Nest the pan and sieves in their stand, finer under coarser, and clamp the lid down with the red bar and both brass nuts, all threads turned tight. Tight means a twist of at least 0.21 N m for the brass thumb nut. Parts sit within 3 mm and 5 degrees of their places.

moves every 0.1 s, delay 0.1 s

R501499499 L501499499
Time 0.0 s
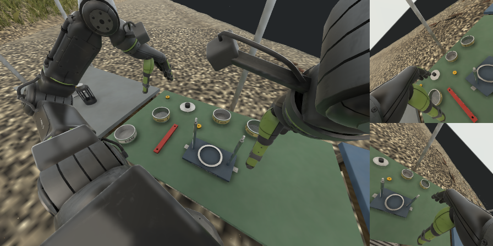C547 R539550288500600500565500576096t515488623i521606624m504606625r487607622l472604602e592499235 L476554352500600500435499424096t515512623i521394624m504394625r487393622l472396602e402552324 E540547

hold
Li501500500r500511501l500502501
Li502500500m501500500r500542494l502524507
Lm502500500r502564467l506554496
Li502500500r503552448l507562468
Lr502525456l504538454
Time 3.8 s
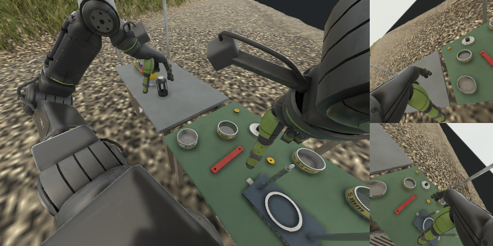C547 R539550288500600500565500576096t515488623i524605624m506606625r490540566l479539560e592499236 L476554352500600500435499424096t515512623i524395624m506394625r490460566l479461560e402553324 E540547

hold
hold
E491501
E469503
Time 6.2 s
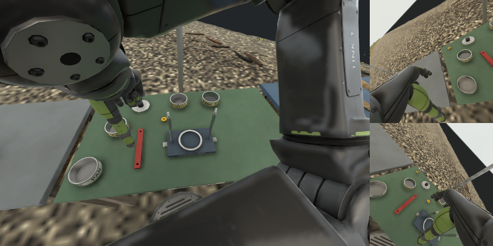C552 R468548294500600500463500593096t515488623i524605624m506606625r490540566l479539560e539497317 L381553269501600500536499407096t515512623i524395624m506394625r490460566l479461560e372551190 E478552

L498503504501503498500e500508502
L498504506502504497500e499512505
L499504508503504497500e499513506
L499505509503505497500e499514506
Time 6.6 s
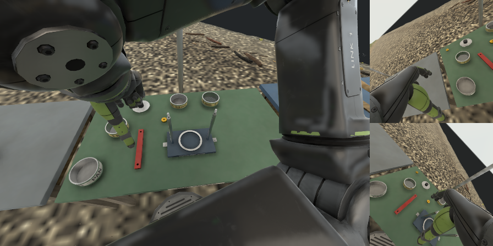C552 R468549294500600500463500593096t515488623i524605624m506606625r490540566l479539560e539497317 L380555271504600502533500405096t515512623i524395624m506394625r490460566l479461560e372555191 E478552

L499503511503506497500e499511508
R501500500 L500506514503507497500e498515511
L502506517504509497500e498515514
L503506519504510497500e498513515
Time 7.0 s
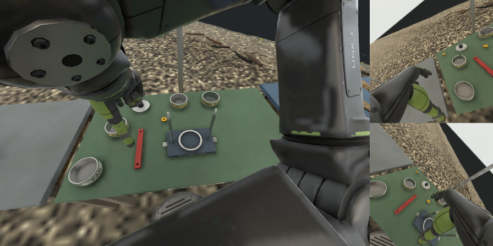C552 R468548294500600500463500593096t515488623i524605624m506606625r490540566l479539560e539497317 L380557276510599505524503403096t515512623i524395624m506394625r490460566l479461560e371560194 E478552

L505504522504510498500e498512518
L508503524504511498500e497511521
L510502527505512499500e497509524
L512502529504513500500e497507525
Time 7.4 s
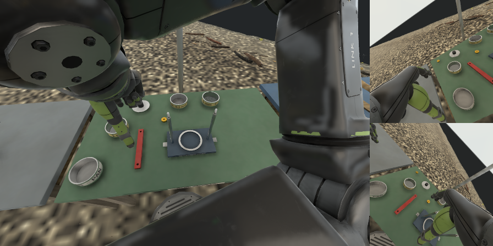C552 R468549294500600500463500593096t515488623i524605624m506606625r490540566l479539560e539497317 L382560285514599509509508401096t515512623i524395624m506394625r490460566l479461560e370564202 E478552

L514499530504513502500e497502525
L516498530504513502500e498501528
L518497530503511501500e498497527
L518496529501508500500e499494529
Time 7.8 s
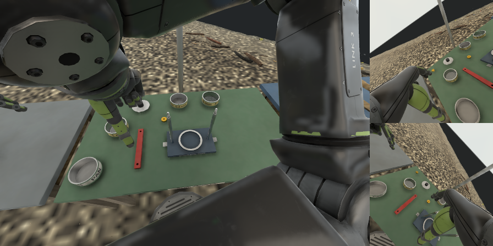C552 R468548294500600500463500593096t515488623i524605624m506606625r490540566l479539560e539497317 L387560298515598511489513401096t515512623i524395624m506394625r490460566l479461560e369566214 E478552

L518496528499507500500e500493531
L518495527498506501500e501489531
L518494526498505502500e501485527
L518493523498505503500e502482525
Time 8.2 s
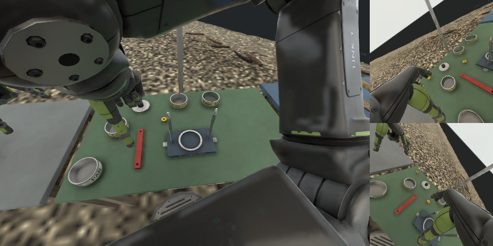C552 R468548294500600500463500593096t515488623i524605624m506606625r490540566l479539560e539497317 L395559311516598508478512403096t515512623i524395624m506394625r490460566l479461560e369562227 E478552

L517492520498505504500e503481524
L516492518498504505500e503480520
L513492515498502506500e504481519
L512492513498502506500e504483516
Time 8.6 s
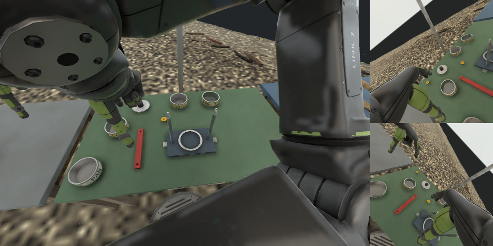C552 R468548294500600500463500593096t515488623i524605624m506606625r490540566l479539560e539497316 L401556320511599503470506405096t515512623i524395624m506394625r490460566l479461560e370554237 E478552

Re499499501 L510493511499502505500e504484513
L508494509499501504500e503487508
L506494506499500503500e503488507
L504495504500500503500e502491504
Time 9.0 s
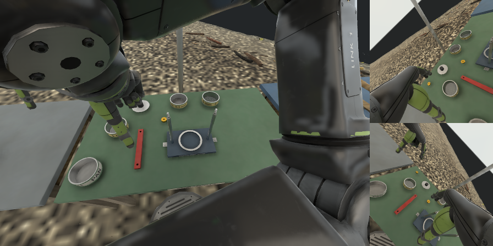C552 R468549294500600500463500593096t515488623i524605624m506606625r490540566l479539560e538497317 L405554325503600501467502405096t515512623i524395624m506394625r490460566l479461560e372547243 E478552

L503497502500501502500
hold
hold
hold
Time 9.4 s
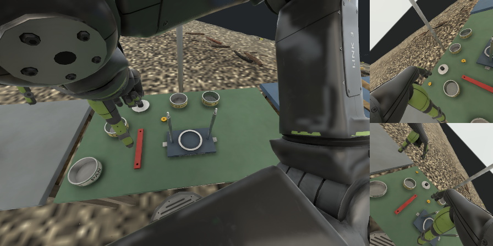C552 R468548294500600500463500593096t515488623i524605624m506606625r490540566l479539560e538497316 L405553326500600500467500406096t515512623i524395624m506394625r490460566l479461560e373544245 E478552

hold
L502498499
L503497499
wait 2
L502499499
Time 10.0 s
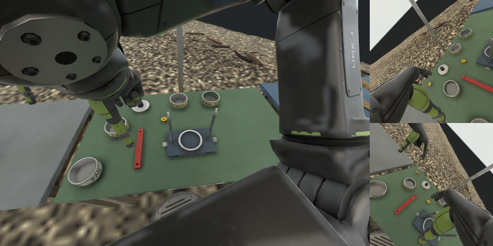C552 R468548294500600500463500593096t515488623i524605624m506606625r490540566l479539560e539497316 L406552326500600500467500406096t515512623i524395624m506394625r490460566l479461560e373544245 E478552

hold
R502497500t500505501i500493501m500494500 L501497498t500495501i500507501m500506500
R505487501500498500500t500512501i500485501m500488500 L500488494499499501500t500488501i500515501m500512500
R510476502500494500500t500512501i500486501m500488500 L499481487498499501500t500488501i500514501m500512500
R524470507500489500500t500513500i500489500m500488500 L497489472497499501500t500487500i500511500m500512500
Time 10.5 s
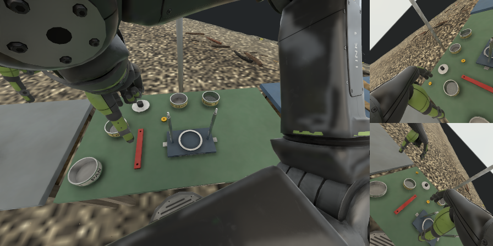C552 R469545295500600500461500592085t515496624i524594626m506598625r490540566l479539560e540497316 L405549324500600499467499405085t515504624i524406626m506402625r490460566l479461560e373543245 E478552

R539470512500485500500t500512500i500489500m500488500 L494505460495498502500t500488500i500511500m500512500
R549477515500485500500t500513500i500489500m500488500 L494525462495498502500t500487500i500511500m500512500
R553486516500487500500t500511500i500491500m500488500 L496541472496498502500t500487500i500511500m500512500
R554493517500489500500t500511499i500497499m500496499r500501499l500500499 L497551482497499501500t500489500i500512500m500512500
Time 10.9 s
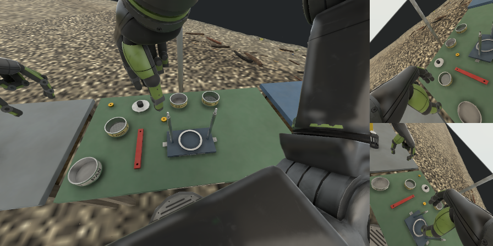C552 R485534300500600500443500582057t515511624i524581626m506583625r490540566l479539560e559501320 L402555310497600493470493405056t515489624i524419626m506417625r490460566l479461560e369544235 E478552

R554497517500491500500t500502500i500498500m500496500r500501500l501500500e561531497 L498554489498500500500t500490500i500512500m501512500
R554500516500493500500t500507499i500494499m500495499r500500499e559533490 L499554494499500500500t500491500i500512500m501512500
R555501516500493499500t501520496i499487498m500487497r500500497l500501498e556536485 L500554495499500501500t500491500i500506500m500507500
R555503516500494499500t500505500i500498500m500498500r500499500l500501500e552538480 L500555496t500492500i500504500m500505500
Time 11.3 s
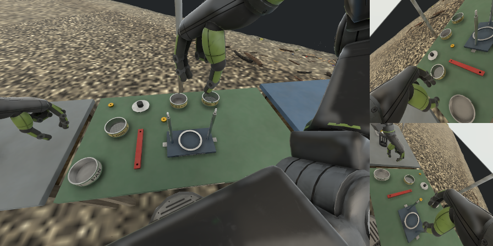C552 R508534307499600500433499574042t515519624i524575625m506576625r490540566l479539559e586515319 L401579305497600491471490405029t515477624i524434626m507432625r490460566l479461560e367553222 E478552

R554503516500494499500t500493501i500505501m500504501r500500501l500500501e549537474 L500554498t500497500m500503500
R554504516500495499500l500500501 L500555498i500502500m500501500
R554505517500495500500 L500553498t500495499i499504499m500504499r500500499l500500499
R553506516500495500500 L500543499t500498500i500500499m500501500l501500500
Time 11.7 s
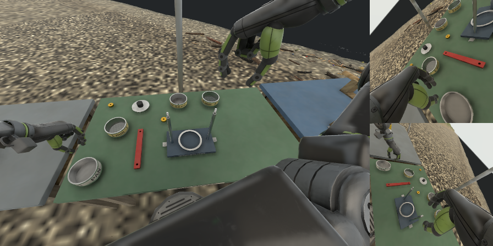C552 R531535314499600500427500568045t515518624i523577625m506577625r490540566l479539559e607532308 L401603304496599490471489405022t515472624i524436626m506435625r490460566l479461560e367559217 E478552

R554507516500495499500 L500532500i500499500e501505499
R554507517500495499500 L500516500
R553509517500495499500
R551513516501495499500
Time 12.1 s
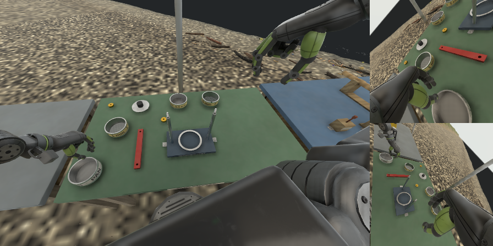C552 R555539321499600499422500563047t515516624i523577625m506578625r490540566l478540559e620545291 L401615304496599490471490405019t515470624i524436626m507436625r490460566l479461559e368562216 E478552

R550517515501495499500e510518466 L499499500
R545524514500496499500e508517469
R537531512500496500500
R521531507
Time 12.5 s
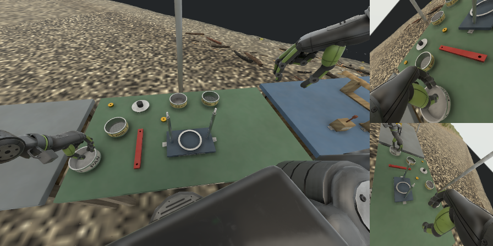C552 R575548328499600499418500557047t515516624i523577625m506578625r490540566l478540559e625552276 L401614304496599490471490405019t515470624i524436626m507436625r490460566l479461559e367562216 E478552

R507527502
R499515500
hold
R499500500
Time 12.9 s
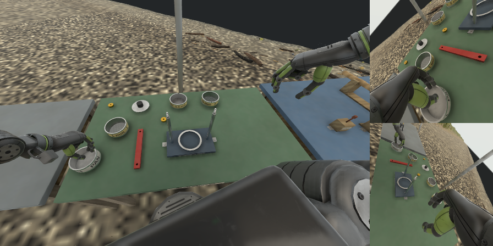C552 R579558329499600500417500556047t515516624i523577625m506578625r490540566l478540559e626556267 L401615304496599490471490405019t515470624i524436626m507436625r490460566l479461559e367562216 E478552

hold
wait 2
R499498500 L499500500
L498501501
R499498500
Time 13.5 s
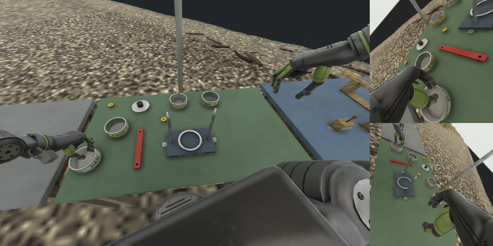C552 R579558329499600500417500556047t515516624i523577625m506578625r490540566l478540559e626556266 L401615304496599490471490405019t515470624i524436626m507436625r490460566l479461559e368562216 E478552

hold
hold
hold
L499491501
L497483505
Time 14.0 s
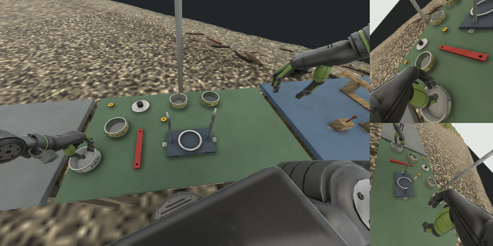C552 R579558329499600500417500556047t515516624i523577625m506578625r490540566l478540559e626556267 L400615304496599490471489405019t515470624i524436626m507436625r490460566l479461559e368562216 E478552

L492480516
L487485526
L485503527
L486520522
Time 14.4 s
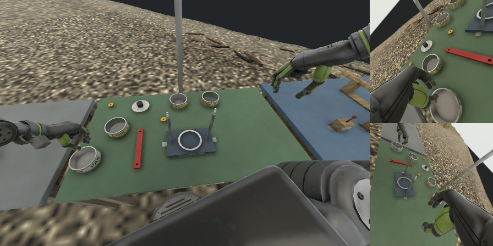C552 R579558329499600500417500556047t515516624i523577625m506578625r490540566l478540559e626556267 L396608312496599490471490405019t515470624i524436626m507436625r490460566l479461559e368562221 E478552

L492525512
L497519504
L500511500
hold
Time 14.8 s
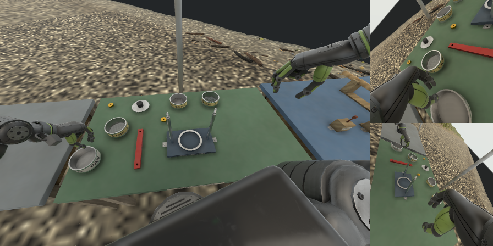C552 R579558329499600500417500556047t515516624i523577625m506578625r490540566l478540559e626556267 L394617317497599490470489405019t515470624i524436626m507436625r490460566l479461559e369566226 E478552

hold
hold
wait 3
L499510499
L499521499
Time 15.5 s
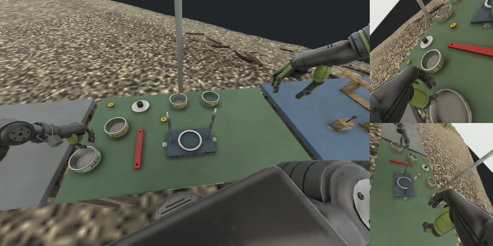C552 R579558329499600500417500556047t515516624i523577625m506578625r490540566l478540559e626556267 L394618317496599490471490405019t515470624i524436626m507436625r490460566l479461559e369566226 E478552

L500527499
L500524500t500495500i500506500m500505500
L500515500
L499507500t500495500i500506500m500505500
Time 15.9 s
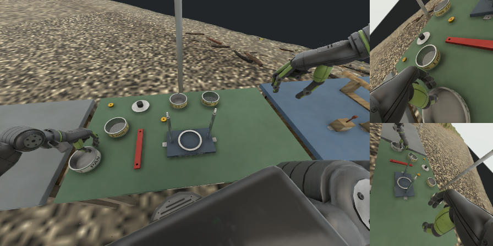C552 R579558329499600500417500556047t515516624i523577625m506578625r490540566l478540559e626556267 L394628317496599490471490405018t515469624i524437626m507437625r490460566l479461559e370569226 E478552

Lt500495500i500506500m500506500
L500500500t500495500i500506500m500505500
Lt500495500i500507500m500506500
Lt500495500m500505500
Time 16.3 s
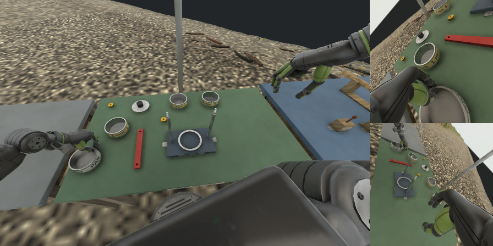C552 R579558329499600500417500556047t515516624i523577625m506578625r490540566l478540559e626556267 L394630317496599490471490405003t515463625i524445626m507444626r490460566l479461559e370570226 E478552

Lt501485494i498508496m499507496l500500499
L500497500t504469484i495516491m498513491r500500497l500500498
L500487500t506459474i494521488m498518487l500500497
L501472500500499500500r500500497
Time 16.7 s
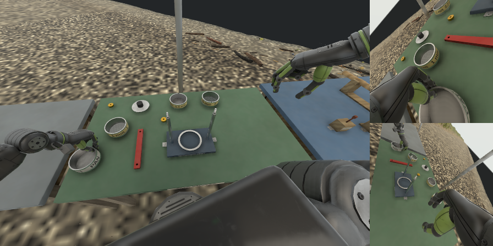C552 R579558329499600500417500556047t515516624i523577625m506578625r490540566l478540559e626556267 L394629317496599490471489405000t514460624i523448626m505448625r490460565l479461559e370570226 E478552

L508459500t508461476i497523488m502516490r500500497l501499497e496483501
L517451501500499500500t506462477r500500497
L526451502i495522489m499518489l501499498
L535455503499499500500r500499497l500500498
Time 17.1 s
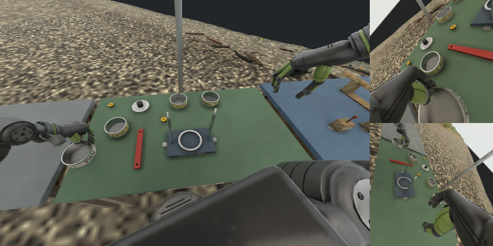C552 R579558329499600500417500556047t515516624i523577625m506578625r490540566l478540559e626556267 L397614317496599491472490405000t515459624i524448625m506448624r490460561l479460555e369564227 E478552

L541461503
L544465504r500499497l500500498
L546468504
L548471504
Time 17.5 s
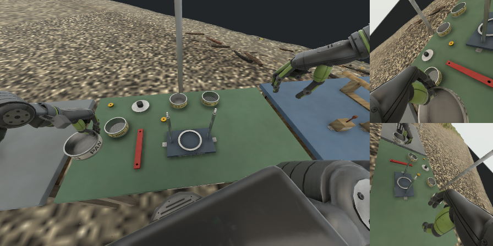C552 R579558329499600500417500556047t515516624i523577625m506578625r490540566l478540559e626556267 L414597318496599490473489404000t515459624i523448625m506448624r490459558l479460553e370561237 E478552

L549473504500500499500r500499499l500499499
L550473505e517486541
L550473506e521484543
L550474506r499499499l500499499e525482543
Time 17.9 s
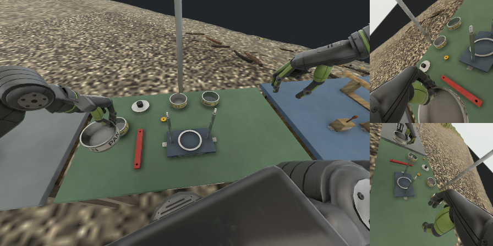C552 R579558329499600500417500556047t515516624i523577625m506578625r490540566l478540559e626556267 L435585320497599490473490404000t515459624i523448625m506448624r490459557l478459551e375556253 E478552

L550474507
L548475508
L548474510
L548474511
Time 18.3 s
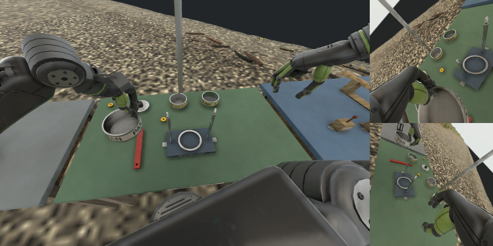C552 R579558329499600500417500556047t515516624i523577625m506578625r490540566l478540559e626556266 L457574323497599490473489404000t515459624i523448625m506448624r490458556l478458551e388549271 E478552

L548473512500499500500
L548473514
L547475516
L546480518500500499500e547478519
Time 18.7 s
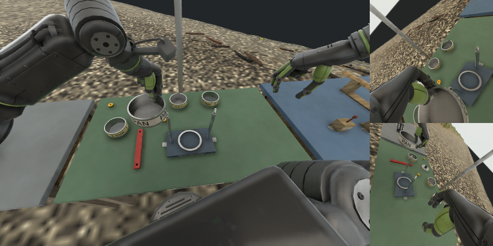C552 R578558329499600500417500556047t515516624i523577625m506578625r490540566l478540559e626556266 L478563329496599490474489404000t515459624i523448625m506448624r490458556l478458551e406539284 E478552

L545495518e544485515
L544512517e540487511
L535531514e528489506
L524544510e516491502
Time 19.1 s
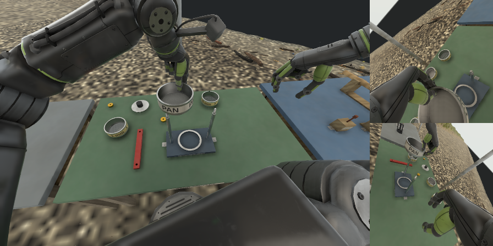C552 R578557329499600500417500556047t515516624i523577625m506578625r490540566l478540559e626556267 L498561337497599489474489404000t515459624i523448625m506448624r490458556l478458551e424532291 E478552

L514552507e510502503
L509554505e509516506
L506556502e507526507
L503556501e505536507
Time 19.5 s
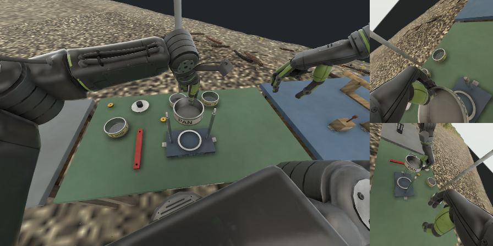C552 R578558329499600500417500556047t515516624i523577625m506578625r490540566l478540559e626556267 L506582341497599490474489404000t515459624i523448625m506448624r490458556l478458551e429533293 E478552

L501556500e504545506
L500552499e504550502
L500542499t505462477i495522488m499517490r500499500e502540500
L499529499e503528499
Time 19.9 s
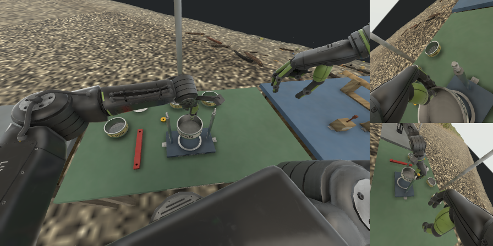C552 R578558329499600500417500556047t515516624i523577625m506578625r490540566l478540559e626556266 L508607341497599489474489404000t515459624i523448625m506448624r490458556l478458551e430551294 E478552

L499515499e502516499
Le503506500
hold
hold
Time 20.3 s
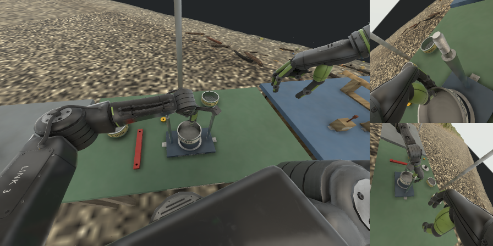C552 R578558329499600500417500556047t515516624i523577625m506578625r490540566l478540559e626556267 L508615341497599490474489404000t514459624i523448625m506448624r490457556l478458551e430559294 E478552

L499499499
hold
hold
hold
L499498499
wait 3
L501505497500499501500
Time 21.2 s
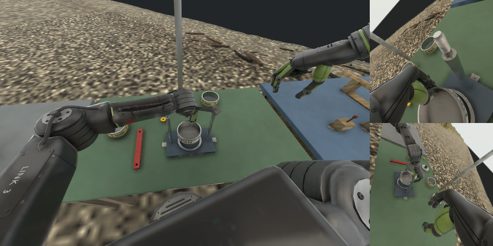C552 R578558329499600500417500556047t515516624i523577625m506578625r490540566l478540559e626556266 L508615341497599490474489404000t514459624i523448625m506448624r490457556l478458551e430559294 E478552

L502511496e507511500
L502514497499500501500e506519498
L500513498e505517498
L500511499
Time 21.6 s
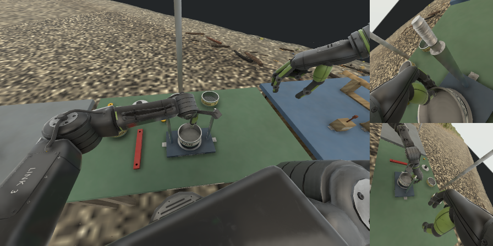C552 R578558329499600500417500556047t515516624i523577625m506578625r490540566l478540559e626556266 L508619340496599489475489404000t514459624i523448625m506448624r490457556l478458551e431563293 E478552

L500510499
L500509499
L499507499e503511498
L499503499
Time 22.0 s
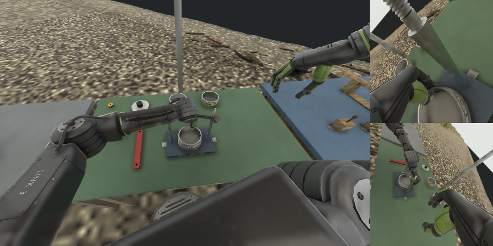C552 R578558329499600500417500556047t515516624i523577625m506578625r490540566l478540559e626556266 L509624340496599489474489404000t514459624i523448625m506448624r490457556l478458551e432567293 E478552

hold
L499499499
hold
hold
R497488501500504499500t500512500i500488500m500489500 L499499500t502479491i498512495m500509496
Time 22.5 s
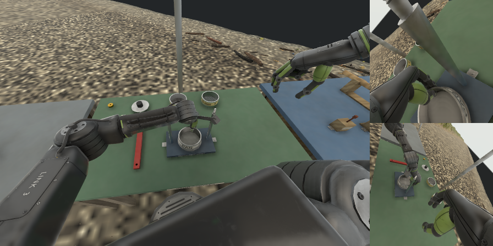C552 R578558329499600500417500556047t515516624i523577625m506578625r490540566l478540559e626556267 L509625340496599489474489404000t514459624i523448625m506448624r490457556l478458551e432570292 E478552

R493478504500509499500 Lt500499500i500501500m500501500
R481477515500513499500t500512500i500489500m500488500 L499498500t500502500i500498500m500498500
R470480527499515499500t500509498i500495499m500496499r500500499 L499497499t500504500i499496500m500496500
R462488534499515499500t500502500i500498500m500497500r500500501 L499488499t500507500i500490500m500492500r500501502l500501501
